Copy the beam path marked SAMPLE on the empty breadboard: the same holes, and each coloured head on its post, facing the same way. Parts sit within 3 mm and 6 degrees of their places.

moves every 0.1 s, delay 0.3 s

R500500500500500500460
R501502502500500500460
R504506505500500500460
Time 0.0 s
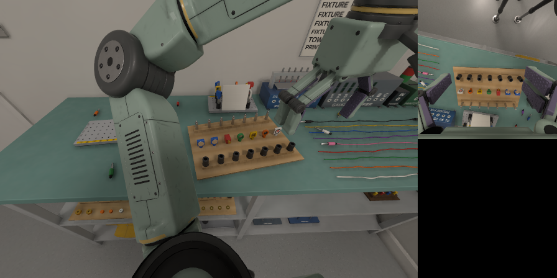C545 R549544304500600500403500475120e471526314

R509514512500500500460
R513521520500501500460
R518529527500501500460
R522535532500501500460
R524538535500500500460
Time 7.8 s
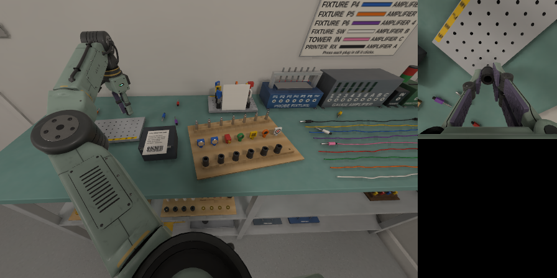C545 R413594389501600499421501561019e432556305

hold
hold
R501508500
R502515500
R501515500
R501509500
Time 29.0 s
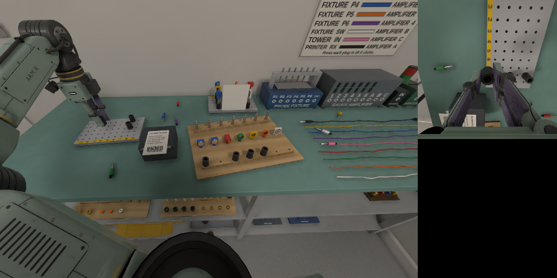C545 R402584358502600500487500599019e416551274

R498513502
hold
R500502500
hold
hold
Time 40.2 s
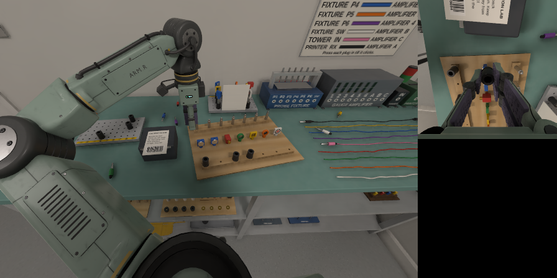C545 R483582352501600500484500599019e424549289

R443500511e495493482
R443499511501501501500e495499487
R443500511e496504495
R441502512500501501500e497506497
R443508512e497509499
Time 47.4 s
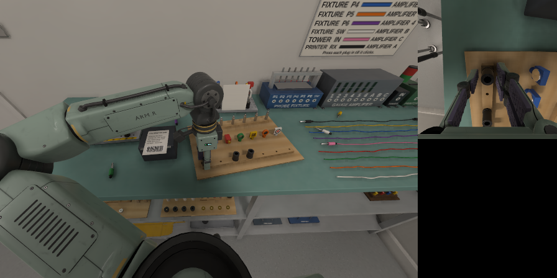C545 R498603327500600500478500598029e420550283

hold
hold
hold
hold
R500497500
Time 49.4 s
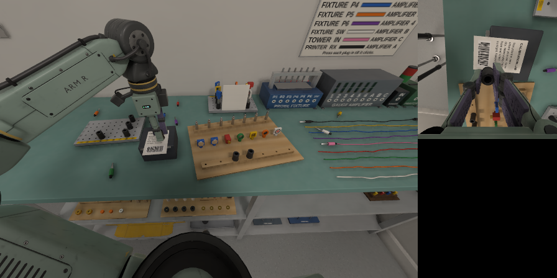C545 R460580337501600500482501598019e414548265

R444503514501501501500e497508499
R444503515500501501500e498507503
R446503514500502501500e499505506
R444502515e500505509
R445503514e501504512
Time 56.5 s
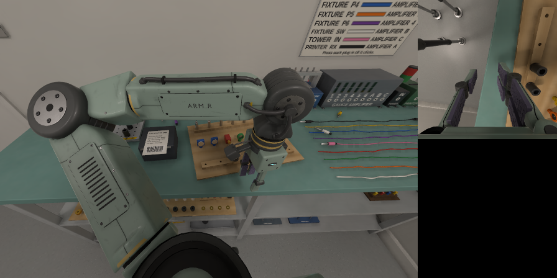C545 R530593304499600501479499598038e441542306

hold
B504500500
B516499500
B532498501
B546498501
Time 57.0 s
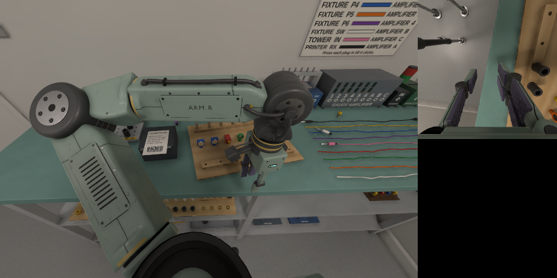C545 R530594304500600500479500598038e441543307

B553498501
B553498501
B543498501
B529498500
R501499498500500500500
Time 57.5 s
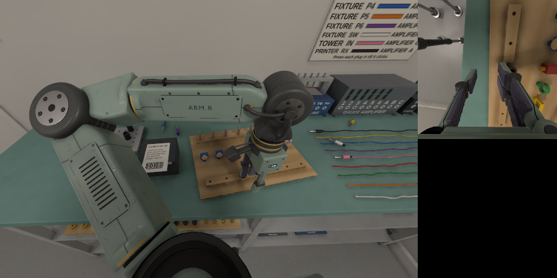C545 R530594304500600501479499598038e442543304

hold
hold
hold
hold
hold
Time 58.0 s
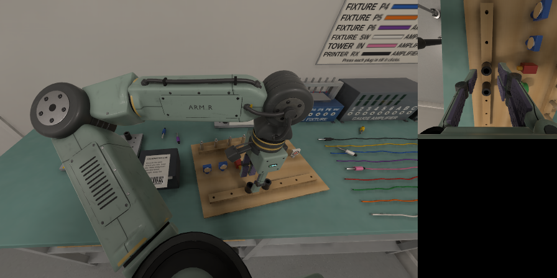C545 R531593304500600500479500598038e441543307

hold
R500504500
R500509500
R501516500
R501520500
R501518500
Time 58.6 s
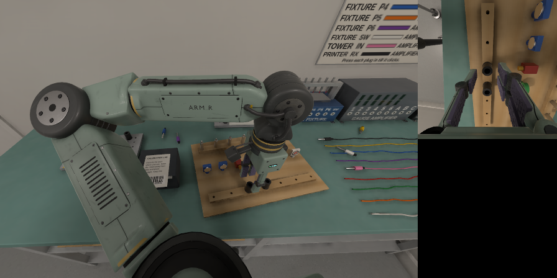C545 R531594304500600500479500598038e441543307

R500513500
R500506500
hold
hold
R500500500500500500462
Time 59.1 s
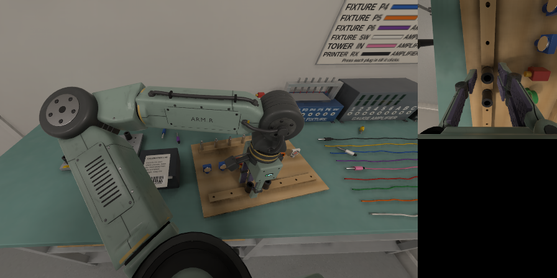C545 R531602304500600500479500598038e441546309

hold
hold
hold
hold
hold
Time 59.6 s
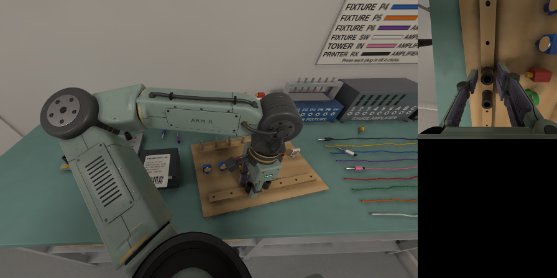C545 R531603304500600500479500598031e441546309

hold
hold
R500499500
R500494500
R500487500
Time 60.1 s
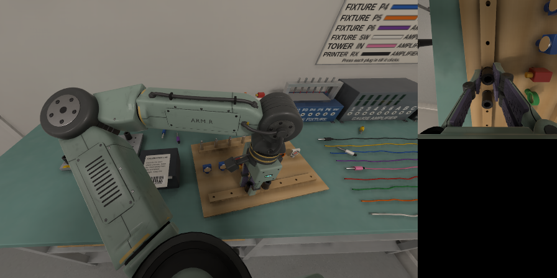C545 R531603304500600500479500598019e441546309

R498475501e499491494
R493465503e496490490
R482461506500501500500e487496485
R469462510e478504480
R457471515e470514476
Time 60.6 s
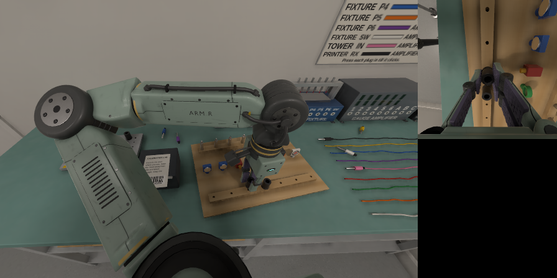C545 R530595304500600500479500598019e441544307

R450484518499501501500e465514467
R445494520e464510457
R443499519500501501500e467501446
R443501519e472496442
R443501519e479495445
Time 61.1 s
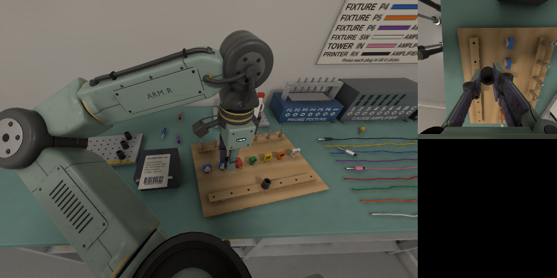C545 R511581311501600500480501598019e429548296

R444501519500501501500e484499454
R444501520e489499460
R445501519501501501500e492500467
R444501519501501501500e495497469
R444501519e498495475
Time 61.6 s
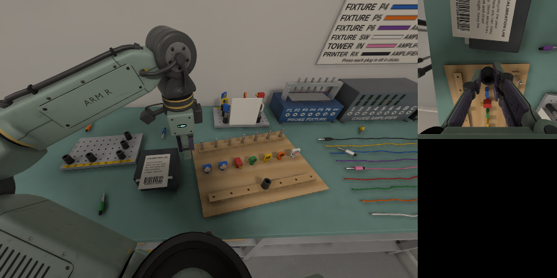C545 R483581320501600499482501598019e415548270

R444501519500501501500e497501483
R444501520e497505490
R444502520e500497490
R444502519501501501500e502493493
R444501519e500499499
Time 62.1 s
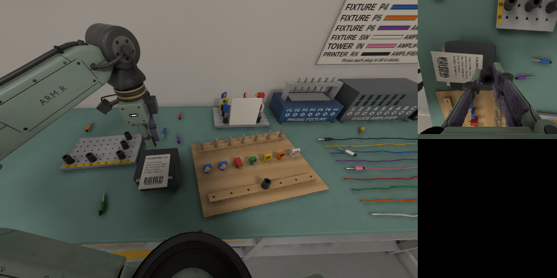C545 R454581330501600499483501599019e412548256

R444501519501501501500e498507506
R445502519e499506511
R443502519500501502500e500505514
R444502520e501504518
R445502520e503502520
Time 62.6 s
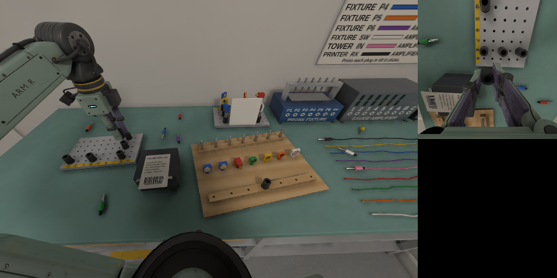C545 R426582340501600500485500599019e412549255

R445504519500501501500e504503523
R445509519e505506525
R449516518501501502500e504509526
R460524515501501502500e502512520
R471530511e500514513
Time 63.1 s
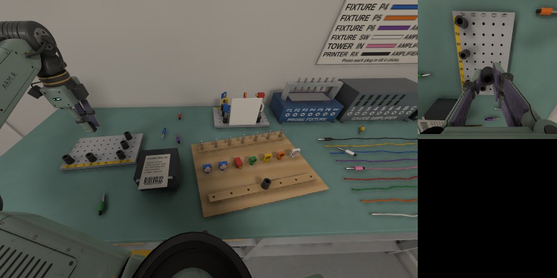C545 R397583350502600499486501599019e413551265

R486526506
R494519502
R499509501
hold
hold
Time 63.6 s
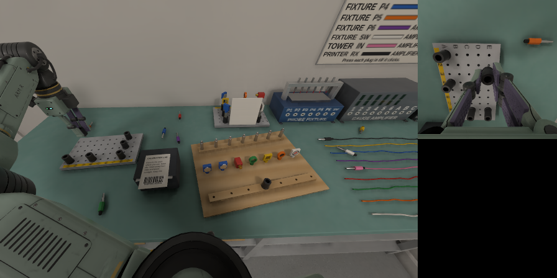C545 R382594355500600500487500599019e414556274

hold
R501506500
R501511501
R501512501
R500509501
R500507500
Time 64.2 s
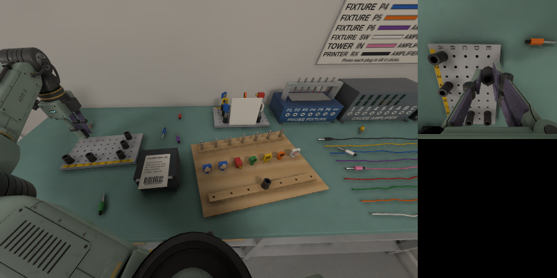C545 R382597355500600500487500599019e413558273

R500506500
R500508500
R500509500
R500507500
hold
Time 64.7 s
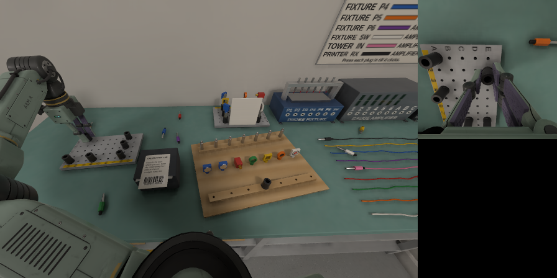C545 R382601356500600500487500599019e412561273

hold
R500502500500501500519
hold
R500501500
hold
hold
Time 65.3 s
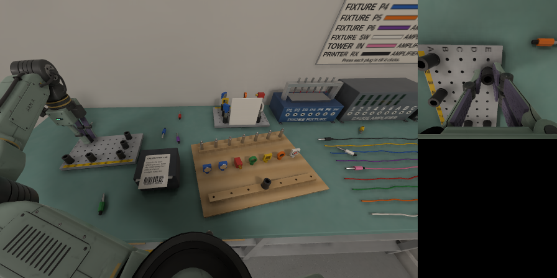C545 R382604356500600500488500599020e412562272

hold
R500497500
R500491500
R502481500
R505469499500499500500e505482503
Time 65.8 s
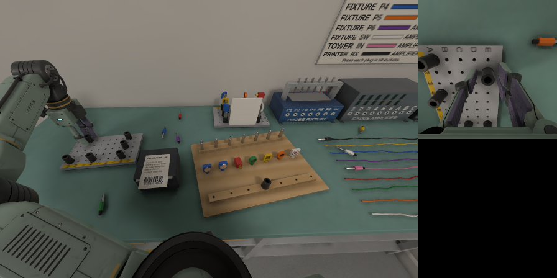C545 R382604356500600500488500599038e412562272

R516465495e503479497
R534470490e500482483
R548480486500499500500
R554489483
R555496482499499499500e496497477
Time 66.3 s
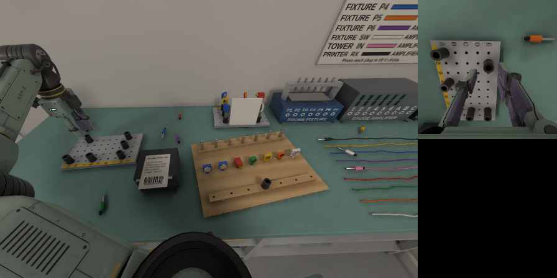C545 R385593355500600500487500599038e413556272

R557500482e497497480
R557501483e498497484
R557501483500499499500e499497488
R557501483e500496491
R557501483499499498500e501495495
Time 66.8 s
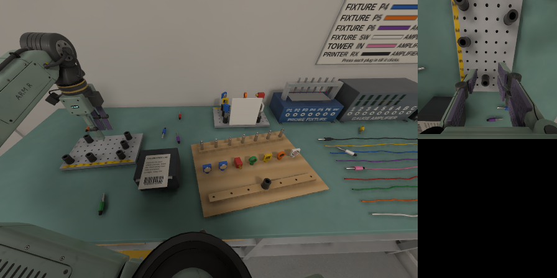C545 R412587347499600500486499599038e412552260

R557501483499499498500e502494499
R559501482e503493501
R558500483500499499500e504491504
R557501483e505490508
R558501483e506488511
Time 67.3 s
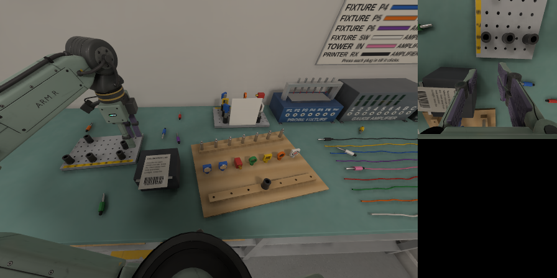C545 R441588338499600500484500599038e412550256

R558501483499499499500e508486514
R558500483e509487519
R557501483500499499500e507498529
R558501483500499498500e509500535
R558501483e512503542
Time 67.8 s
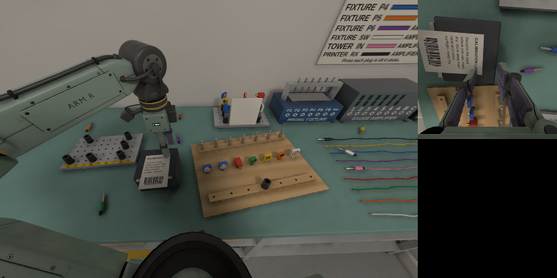C545 R471588329499600500483499599038e415543260

R557500483500499499500e518498543
R557500483500499499500e522500548
R557501483e528502552
R559501483499499499500e534502555
R559502483e541502555
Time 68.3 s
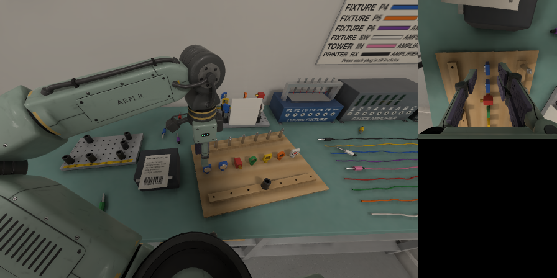C545 R500588320499600500481499598038e421541278

R557502483500499499500e545504552
R554506483e547506548
R545510486500499499500e543510540
R534513490e534512530
R519514495e518511517
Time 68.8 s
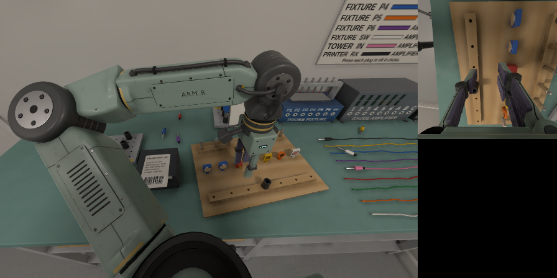C545 R529589311499600500480500598038e441541305

R508510498
hold
R500501500
hold
hold
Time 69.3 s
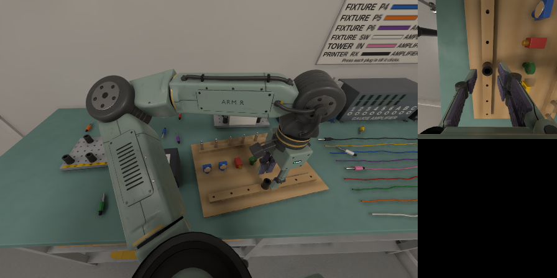C545 R544595307499600500479500598038e456545318

R500504500
R500508500
R500514500
R500517500
R500516500
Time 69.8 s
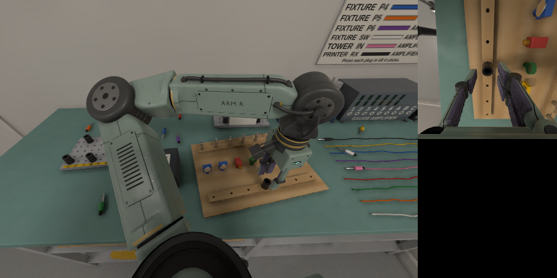C545 R544595307500600500479500598038e455546319

R500511500
R500506500
hold
hold
hold
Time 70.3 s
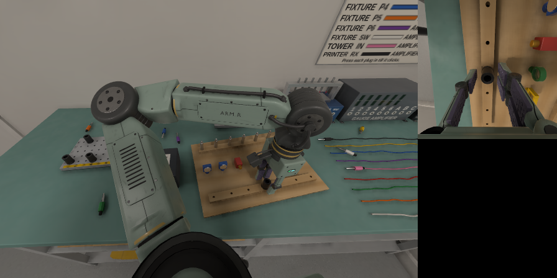C545 R544602307500600500479500598038e455549320

R500500500500500500462
hold
hold
hold
hold
hold
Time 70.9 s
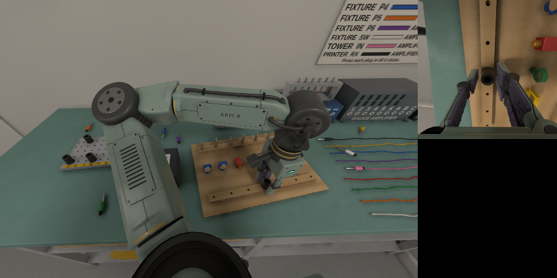C545 R544603307500600500479500598030e455549320

hold
hold
R500496500
R500491500
R498480501
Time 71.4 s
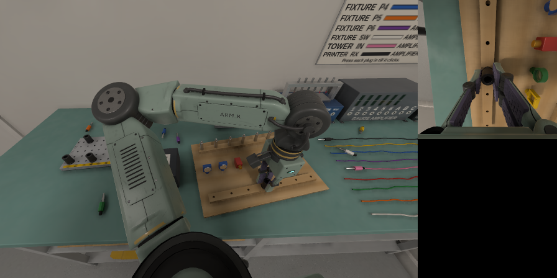C545 R544603307500600500479500598019e455549320

R495468502e496488492
R485461505e487489487
R471461510500501500500e476497483
R457469516e464508479
R449483519499501501500e459514475
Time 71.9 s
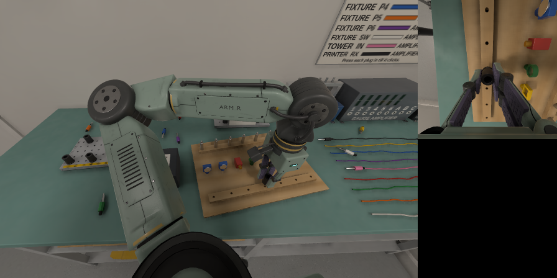C545 R543595307500600500479500598019e454546318

R445492520e456509465
R443497520500501501500e455502454
R442500520e458501450
R442501520500501501500e465498449
R442501521500501501500e471496449
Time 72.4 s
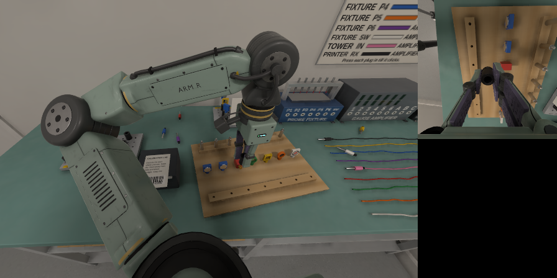C545 R522582315501600500480501598019e436549306

R443500521e477496453
R444500520501501501500e483494456
R443500520e487499464
R442500520500501501500e490499468
R443500521e493498474
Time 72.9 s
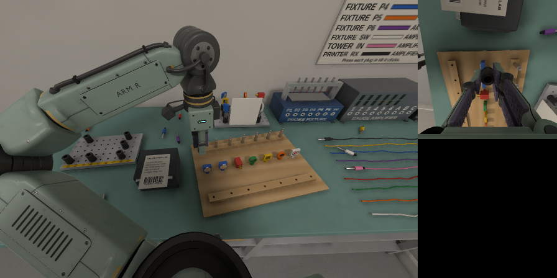C545 R493582325501600499482501598019e419549281

R443500521501501501500e494501480
R442500521501501501500e496499483
R443501520e500493487
R444500520500501501500e500496493
R444500521e499503500
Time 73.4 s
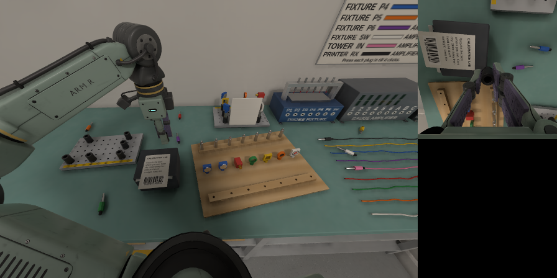C545 R463582336501600500484501599019e414549265

R444501521501501501500e498508505
R443501521e500505509
R443501521501501501500e501504512
R445505520e502504515
R445512520500501502500
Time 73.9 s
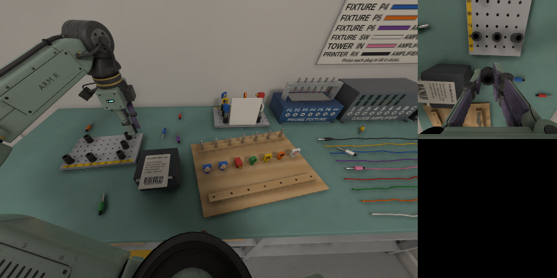C545 R434582346501600500485501599019e413549263

R453521518
R466530514501501501500
R480531508501501501500
R491524504e497510499
R498514502
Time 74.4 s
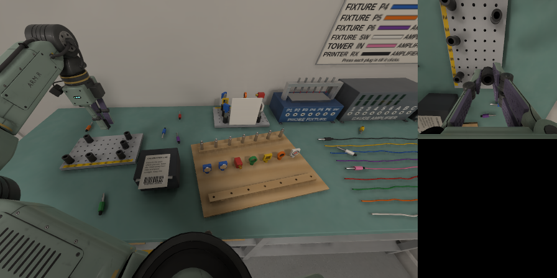C545 R406586356501600499487501599019e414553271

R500506501
hold
hold
hold
R500507500
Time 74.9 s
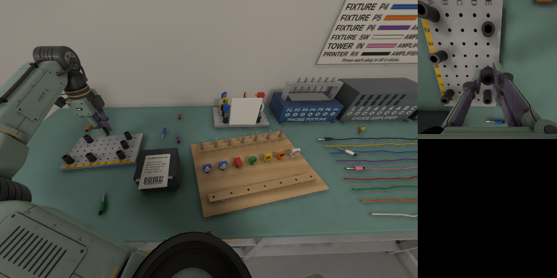C545 R401596358500600500488500599019e413558271

R500513500
R500515500
R500511500
R500510500
R500510500
R500507500
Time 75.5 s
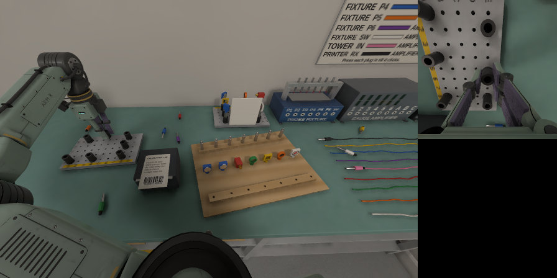C545 R401600358500600500488500599019e412560271

hold
hold
R500502500500500500512
hold
hold
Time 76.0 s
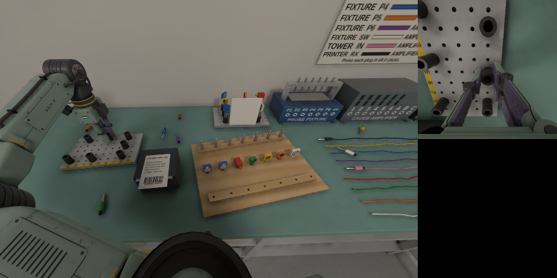C545 R401604358500600500488500599019e411563270

hold
hold
hold
R500496500
R500491500
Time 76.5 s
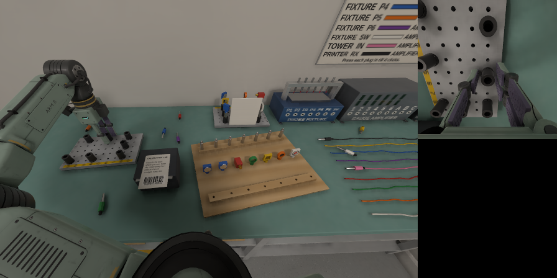C545 R401604358500600500488500599031e411563270

R503483500e503488502
R508474499e504483502
R520472497500499500500e503485499
R538478495e502488496
R551486493500499500500e501491494
R555491492500498500500e501492496
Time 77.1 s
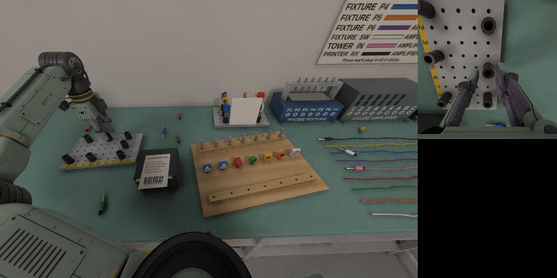C545 R402598358500600500488500599031e412559271

R556495492e501494499
R556496492499498499500e502494502
R558497492e504493506
R557496492e505492507
R557496492500499499500e506492510
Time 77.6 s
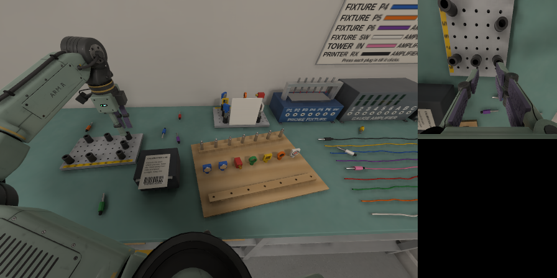C545 R426590354499600501485499599031e413554268

R558496492500498499500e507491513
R557497492500498499500e509490515
R558497492500498499500e511489518
R555497492e513488520
R556497492499499499500e515487522
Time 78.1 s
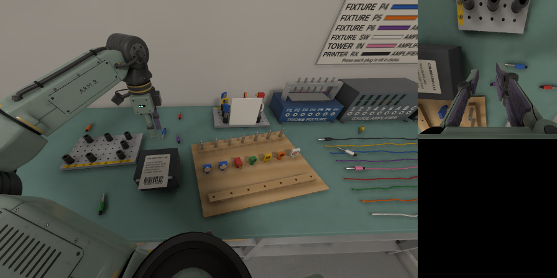C545 R455588350499600500483499598031e416549272

R553501493499499499500e516489523
R546505494500498499500e514492520
R533507495e510496515
R520509497e505500509
R508508499
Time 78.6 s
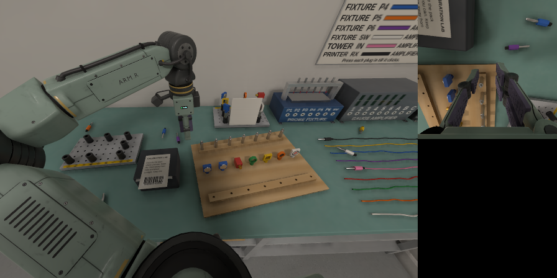C545 R485587346499600500480500598031e423543283

R502504500
hold
hold
R500504501
R500509501
